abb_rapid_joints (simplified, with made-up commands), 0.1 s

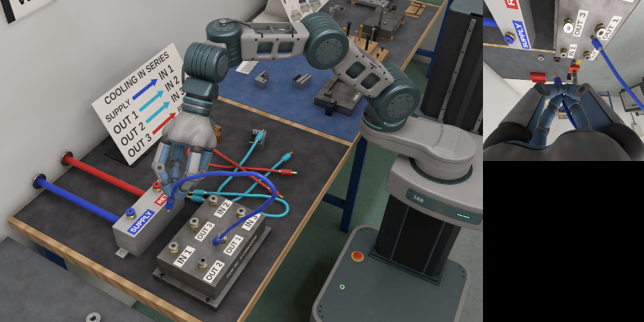R joints 87 -42 41 52 -49 51 -50, 589 -437 1083, 60 7 -79, 47 78 42, 5, tips 0 -10 160, 8 0 160, 0 14 157, -15 0 157. Torso joints 583. Base. Camera 1143 33 1833, -63 -36 -69, -50 87 0
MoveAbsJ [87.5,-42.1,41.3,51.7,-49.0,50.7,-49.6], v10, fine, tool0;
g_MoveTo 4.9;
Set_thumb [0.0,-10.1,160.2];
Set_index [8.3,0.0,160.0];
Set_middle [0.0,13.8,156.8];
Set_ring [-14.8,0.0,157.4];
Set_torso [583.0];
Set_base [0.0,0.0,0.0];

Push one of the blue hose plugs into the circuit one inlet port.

MoveAbsJ [77.8,-28.8,48.9,45.4,-59.2,51.3,-50.9], v600, fine, tool0;
g_MoveTo 0.0;
Set_thumb [0.0,2.1,154.1];
Set_index [-5.2,0.0,152.8];
Set_middle [0.0,7.6,153.7];
Set_ring [-6.9,0.0,153.2];
Set_base [0.1,0.0,0.0];
